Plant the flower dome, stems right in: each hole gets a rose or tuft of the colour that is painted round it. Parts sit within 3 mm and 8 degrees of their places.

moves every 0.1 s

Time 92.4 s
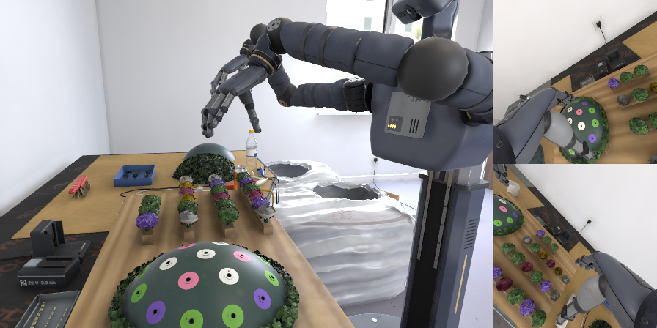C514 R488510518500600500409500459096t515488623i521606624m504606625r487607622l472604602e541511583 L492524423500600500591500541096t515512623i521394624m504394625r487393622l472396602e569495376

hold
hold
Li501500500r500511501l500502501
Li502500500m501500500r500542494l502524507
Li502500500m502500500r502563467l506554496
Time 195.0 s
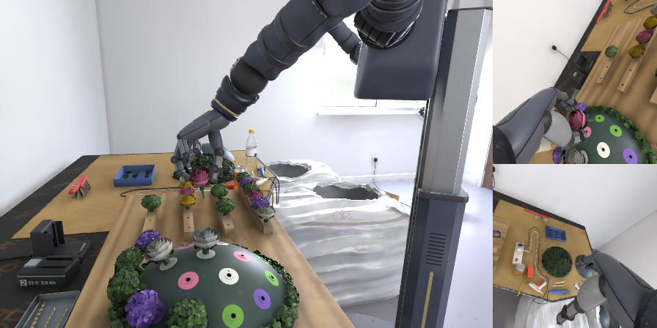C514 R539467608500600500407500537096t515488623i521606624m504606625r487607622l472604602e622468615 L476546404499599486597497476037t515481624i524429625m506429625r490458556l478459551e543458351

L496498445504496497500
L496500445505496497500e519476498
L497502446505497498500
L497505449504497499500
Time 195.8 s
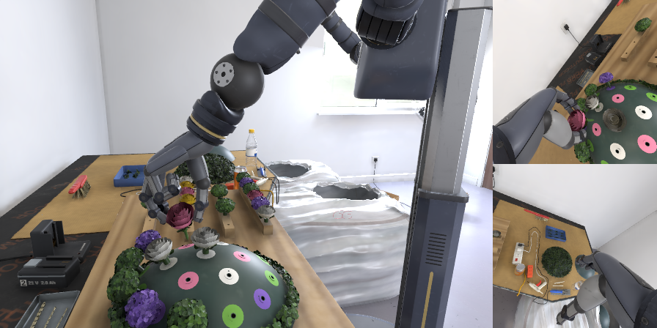C514 R539467608500600500407500537096t515488623i521606624m504606625r487607622l472604602e623468615 L473550364505600496598494483037t515481624i524429625m506429625r490458556l478459551e547441353

L499511478501498499500e507518493
L500517483e505522493
L502524488501500500500e498522496
L502523495
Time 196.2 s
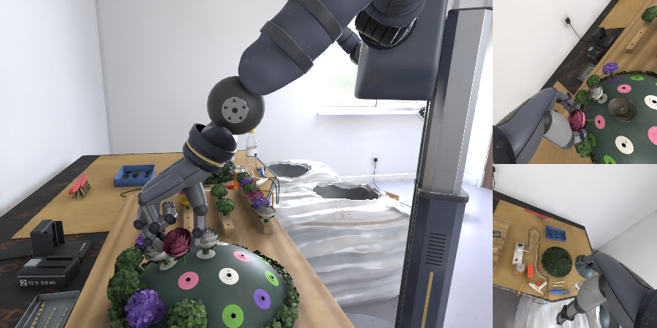C514 R539467608500600500407500537096t515488623i521606624m504606625r487607622l472604602e622468615 L474559358506600498599494485037t515481624i524429625m506429625r490458556l478459551e548450351

L502516500
L502508502
L502503501
hold
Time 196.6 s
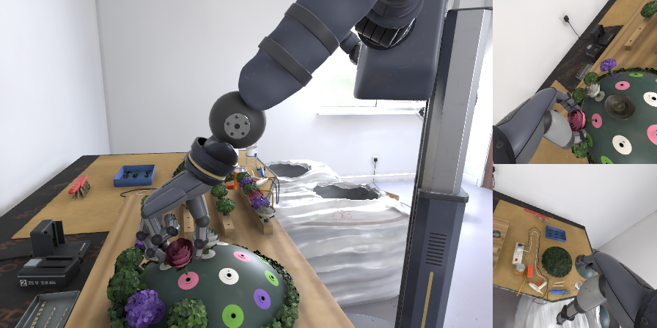C514 R539467608500600500407500537096t515488623i521606624m504606625r487607622l472604602e622469615 L474562359506600498599494485037t515481624i524429625m506429625r490458556l478459551e547453351

hold
L500503500
L500506501
L500507502
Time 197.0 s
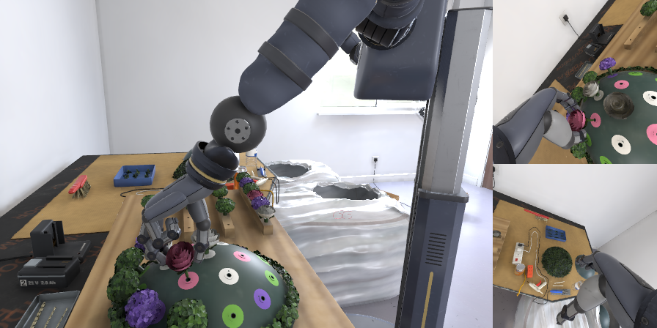C514 R539467608500600500407500537096t515488623i521606624m504606625r487607622l472604602e622469615 L474564359506600498599494485037t515481624i524429625m506429625r490458556l478459551e546453351

L500507503
L501508503
L502509503
L501509504
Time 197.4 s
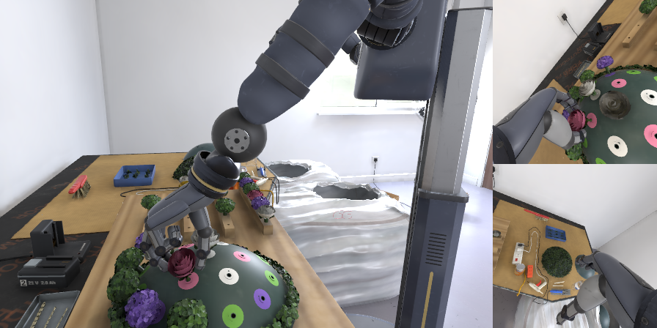C514 R539467608500600500407500537096t515488623i521606624m504606625r487607622l472604602e622469615 L475568360506600498599494484037t515481624i524429625m506429625r490458556l478459551e544455351

L501509504
L501507502
L501505502e493500503
L501502501500500500500
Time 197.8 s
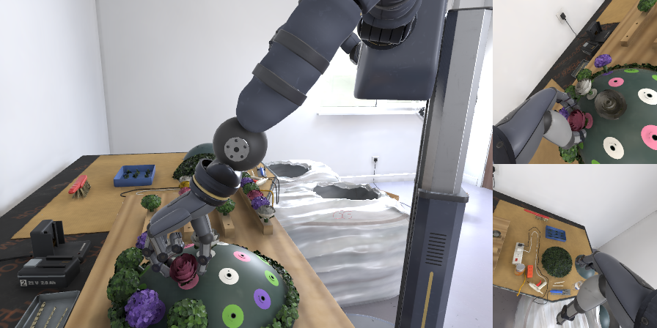C514 R539467608500600500407500537096t515488623i521606624m504606625r487607622l472604602e622468615 L475570361506600498599494484037t515481624i524429625m506429625r490458556l478459551e541456353

L501501500
hold
hold
hold
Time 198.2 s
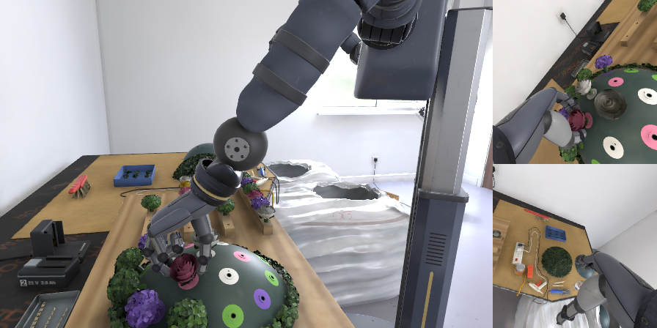C514 R539467608500600500407500537096t515488623i521606624m504606625r487607622l472604602e622468615 L475570361506600498599494484037t515481624i524429625m506429625r490458556l478459551e541455353

hold
hold
hold
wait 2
L500500500t500492499i500504500m500503499
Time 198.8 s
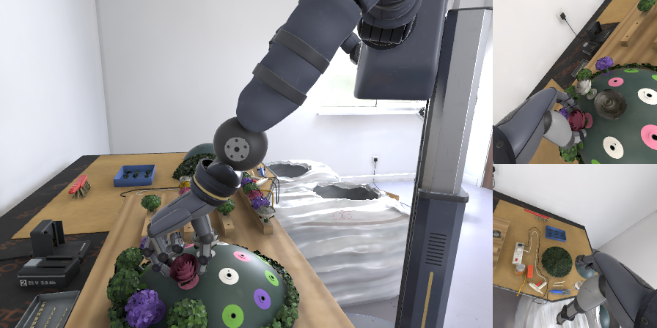C514 R539467608500600500407500537096t515488623i521606624m504606625r487607622l472604602e622468615 L475570361506600498599494484037t515481624i524429625m506429625r490458556l478459551e541455353

Lt500497500i500501500m500501500
L500499499t500501500i500499500m500499500
L500497499t500502500i500498500m500498500
L499492497t500503500i500497500m500497500e508499496
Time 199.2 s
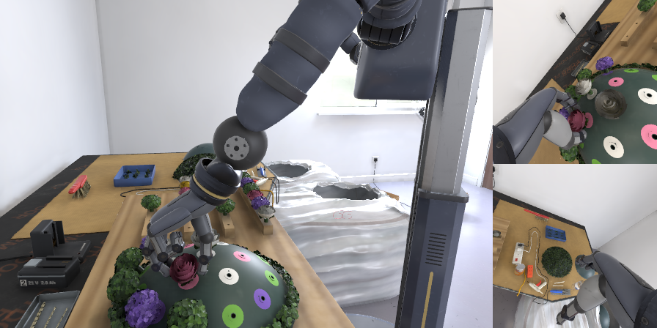C514 R539467608500600500407500537096t515488623i521606624m504606625r487607622l472604602e622468615 L475570361506600498599494484040t515483624i524428625m506427625r490458556l478459551e541455352

L498487495t500504500i500496500m500496500e513498494
L497480497t500511500i500488500m500488500r500500503l500500503e512493497
L497476500t500511500i500487500m500487500r500501504l500501503e509486499
L496481506499500500500t500507500i500490500r500502507l501502506e500485501
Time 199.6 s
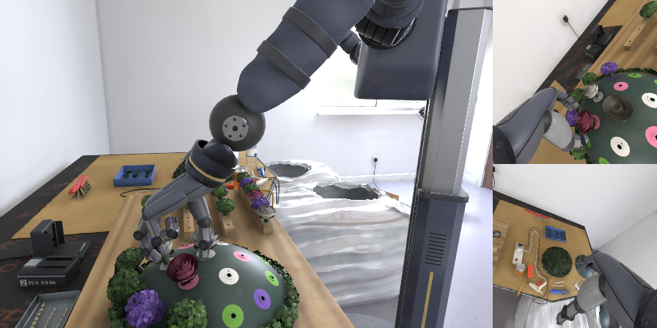C514 R539467608500600500407500537096t515488623i521606624m504606625r487607622l472604602e622468615 L474562360506600498599494484061t515492625i524416626m506416626r490458559l478459553e546452351

L495488513e494487504
L496494517r500501505l500500503e493492504
L496494518r500500502l500500502
L496494520499500500500r500500502
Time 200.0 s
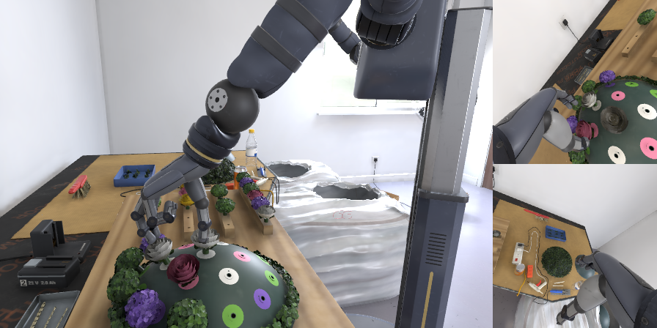C514 R539467608500600500407500537096t515488623i521606624m504606625r487607622l472604602e622468615 L472558366506600497599494484068t515495625i524412626m506412625r490460565l478460558e545448352

L494494532498500501500
L492496545497500501500l501500501
L490497552496500501500
L490499555495500502500
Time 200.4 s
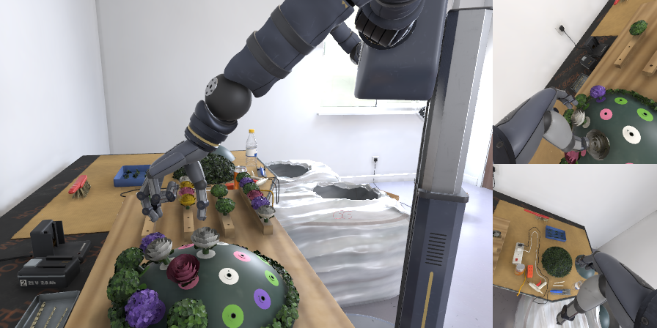C514 R539467608500600500407500537096t515488623i521606624m504606625r487607622l472604602e622468615 L469556384505600493599494485068t515495625i524412626m506412625r490460566l479461559e544456351

L490501555495500502500
L491502554496500502500
L492503554496500501500
L492504554496500501500
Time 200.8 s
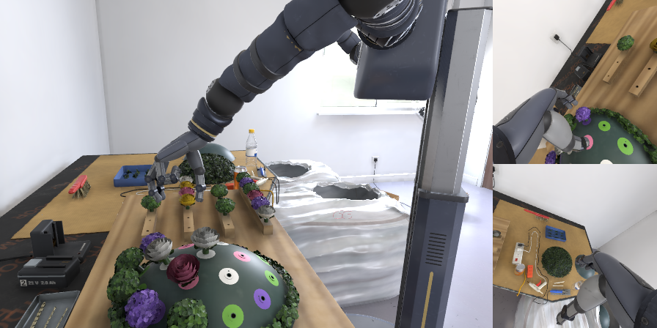C514 R539467608500600500407500537096t515488623i521606624m504606625r487607622l472604602e622468615 L465556408502599486599496485068t515495625i524412626m506412625r490460566l479461559e534471355

L492506554495500502500
L492506554495500502500
L492507554496500501500
L492508554496500501500e469534540
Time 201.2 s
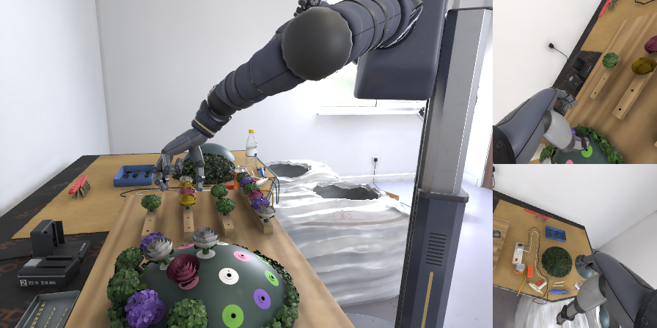C514 R539467608500600500407500537096t515488623i521606624m504606625r487607622l472604602e622468615 L461559431500598480599497486068t515495625i524412626m506412625r490460566l479461559e522489368

L492508554495500502500
L492508554495501502500
L493510554495501501500
L493511553496500502500
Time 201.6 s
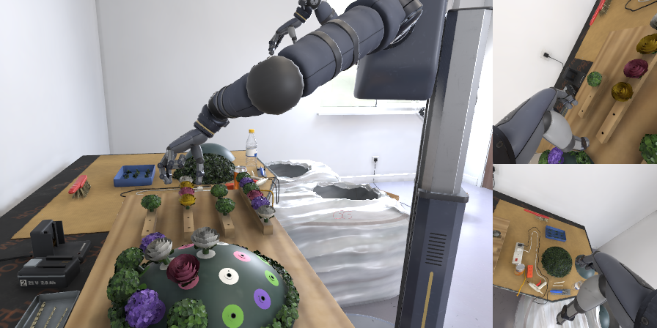C514 R539467608500600500407500537096t515488623i521606624m504606625r487607622l472604602e622468615 L457563455498596472599498485068t515495625i524412626m506412625r490460566l479461559e510503389

L493512553496500502500
L493513553496500502500e486515557
L493514552496500502500e489511557
L493516550497500501500e494510556
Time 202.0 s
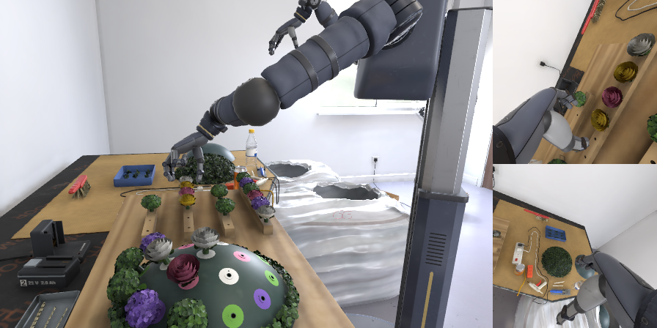C514 R539467608500600500407500537096t515488623i521606624m504606625r487607622l472604602e622468615 L454568478496594466599500486068t515495625i524412626m506412625r490460566l479461559e504510414

L495517543498500501500e499508548
L496517533
L497514520
L499511509
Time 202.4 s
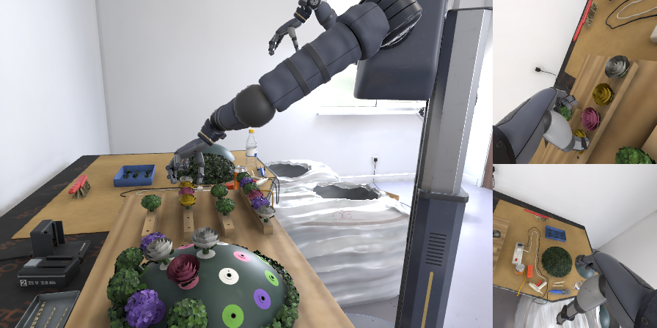C514 R539467608500600500407500537096t515488623i521606624m504606625r487607622l472604602e622468615 L452576493495593464599500486068t515495625i524412626m506412625r490460566l479461559e504513431

L500506502
L500502500
hold
hold
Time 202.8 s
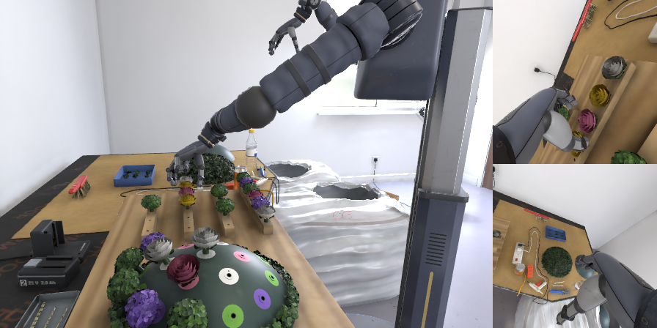C514 R539467608500600500407500537096t515488623i521606624m504606625r487607622l472604602e622468615 L452577494495593465599500486068t515495625i524412626m506412625r490460566l479461559e505513432

L500506500t500497500i500503500m500503500
L500513500t500496500i500504500m500505500
L501515500t500496500i500504500m500505500
L501513500t500496500i500505500m500505500
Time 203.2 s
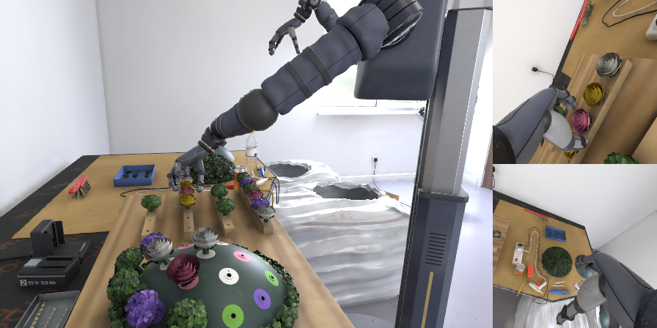C514 R539467608500600500407500537096t515488623i521606624m504606625r487607622l472604602e622468615 L452582494495593465599500486059t515491625i524416626m506417625r490460566l479461559e506515434

L500510500t500496500i500504500m500505500
L500506500t500496500i500505500m500505500
L500503500t500496500i500505500m500505500
Lt500496500i500505500m500505500
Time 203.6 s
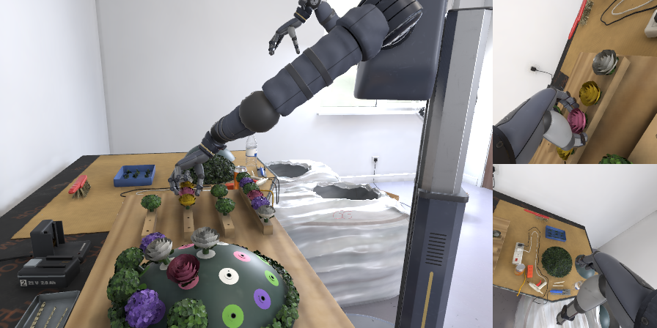C514 R539467608500600500407500537096t515488623i521606624m504606625r487607622l472604602e622468615 L452585494495593465599500486048t515486625i524423626m506423626r490460566l479461559e507516434

Lt500496500i500506500m500505500
Lt500501500i500506500m500501500
Li500503500
Lt500495499m500503499
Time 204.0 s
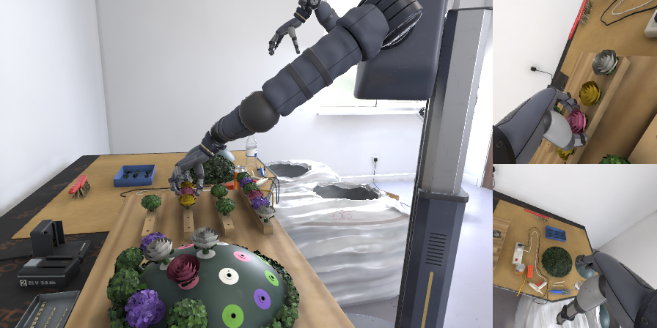C514 R539467608500600500407500537096t515488623i521606624m504606625r487607622l472604602e622468615 L452585494495593465599500486047t515487625i524426626m506425626r490460566l479461559e507516434

Lt501489499i499503499m500505499r500500497l500500498
L500499500t501487498i499506498m500506498
L500493500r500500497l501500497
L500485500t500488499i500507499m500507499r500500497
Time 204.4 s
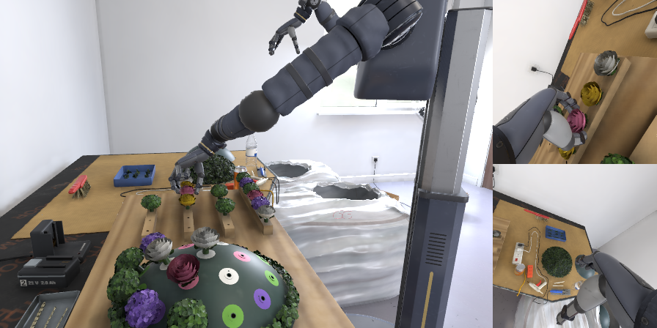C514 R539467608500600500407500537096t515488623i521606624m504606625r487607622l472604602e622468615 L452583494495593465599500486042t515484624i524427625m506426625r490460563l479461557e507516434

L500476498m500506499r500500497l501499498
L500469494499500499500r500500497l500500498
L502464484498500498500e489485479
L504463472497500498500r500499497l500500498
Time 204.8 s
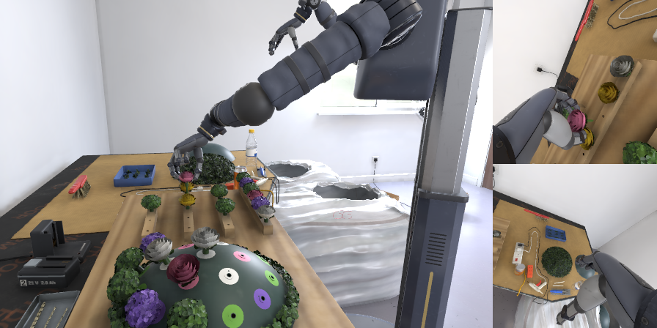C514 R539467608500600500407500537096t515488623i521606624m504606625r487607622l472604602e622469615 L453569489496593463599499486040t515483624i524429625m506428625r490460560l479460554e503511428

L505469461496500497500
L505476454496500496500
L506482449495500495500i499505499r500499498l500499498
L507487448495500495500t501488498i499507499m500507498e504485457
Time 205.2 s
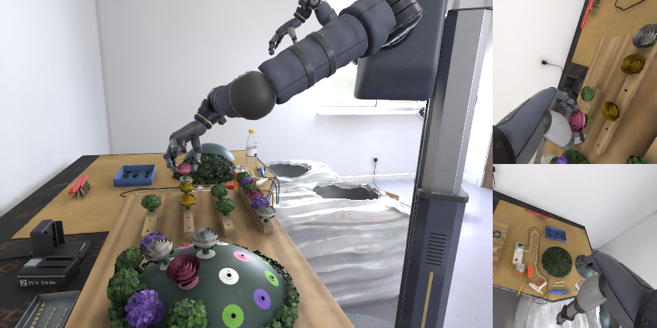C514 R539467608500600500407500537096t515488623i521606624m504606625r487607622l472604602e622469615 L455559468501590457599492486039t515482624i524429625m506428625r490459557l478459552e502506410

L507491448495500495500
L507493447495500495500r500499499l500499499
L507496447495500496500
L507498447495500496500
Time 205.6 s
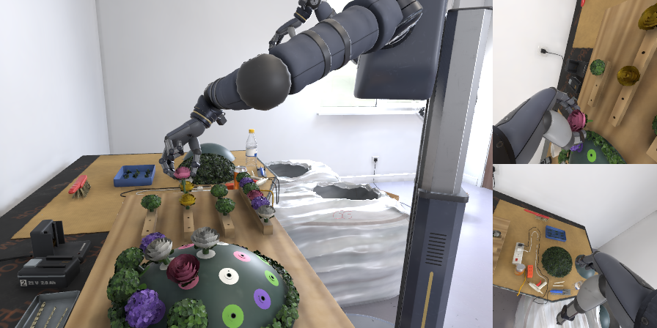C514 R539467608500600500407500537096t515488623i521606624m504606625r487607622l472604602e623468615 L459556445506587451598485486037t515482624i524430625m506429625r490458556l478458551e507500392

L507500447495500495500
L507501447495499496500
L507502447495499496500e517480467
L508504448495500495500
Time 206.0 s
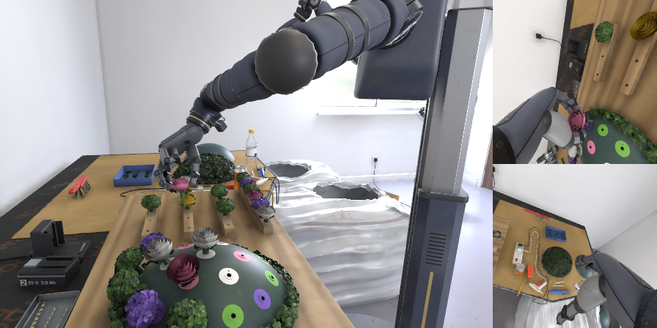C514 R539467608500600500407500537096t515488623i521606624m504606625r487607622l472604602e622468615 L462557421512582445597478488037t515481624i524430625m506429625r490458556l478458551e514492376

L507505448496500496500
L508507451496500497500
L507508458497500498500
L506509468
